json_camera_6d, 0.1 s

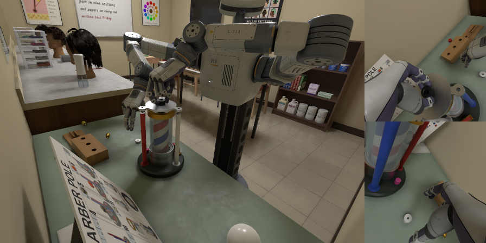R -195 3 812, -5 90 43, -35 39 -85, 94, tips 15 -8 124, 23 101 126, 7 102 125, -10 40 66, -22 39 60. L -71 -73 626, -7 88 46, 91 -13 40, 20, tips 14 -28 124, 24 -62 126, 5 -63 125, -10 -43 56, -22 -42 51. Base. Camera 470, 5 -90 -44
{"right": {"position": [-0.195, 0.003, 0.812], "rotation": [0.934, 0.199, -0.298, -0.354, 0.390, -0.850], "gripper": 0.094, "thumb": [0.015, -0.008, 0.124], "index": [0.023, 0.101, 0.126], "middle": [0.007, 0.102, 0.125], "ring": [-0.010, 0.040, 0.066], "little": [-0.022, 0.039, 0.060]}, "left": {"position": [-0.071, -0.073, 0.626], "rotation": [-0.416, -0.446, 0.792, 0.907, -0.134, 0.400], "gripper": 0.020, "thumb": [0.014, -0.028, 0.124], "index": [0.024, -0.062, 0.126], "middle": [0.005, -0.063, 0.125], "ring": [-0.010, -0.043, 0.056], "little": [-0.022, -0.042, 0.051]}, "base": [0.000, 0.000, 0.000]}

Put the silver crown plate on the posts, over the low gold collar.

{"right": {"position": [-0.195, 0.003, 0.812], "rotation": [0.934, 0.199, -0.298, -0.354, 0.390, -0.850], "gripper": 0.094, "thumb": [0.014, -0.008, 0.125], "index": [0.023, 0.100, 0.126], "middle": [0.007, 0.102, 0.125], "ring": [-0.010, 0.040, 0.066], "little": [-0.021, 0.039, 0.059]}, "left": {"position": [-0.071, -0.065, 0.630], "rotation": [-0.414, -0.449, 0.792, 0.907, -0.132, 0.400], "gripper": 0.005, "thumb": [0.016, -0.046, 0.119], "index": [0.022, -0.051, 0.123], "middle": [0.005, -0.056, 0.122], "ring": [-0.011, -0.043, 0.056], "little": [-0.022, -0.042, 0.051]}, "base": [0.000, 0.000, 0.000]}
